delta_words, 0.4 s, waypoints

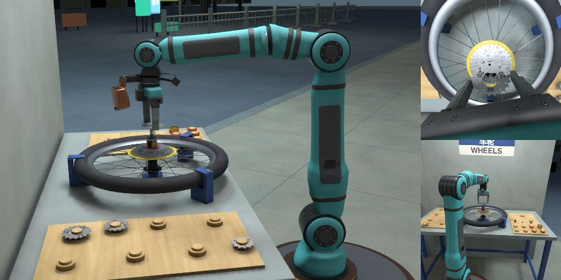R -189 404 1556, 0 100 0, 41 0 -91, 82. Camera 601, 0 28 96, 100 0 0

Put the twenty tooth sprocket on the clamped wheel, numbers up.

R down 42 close 8
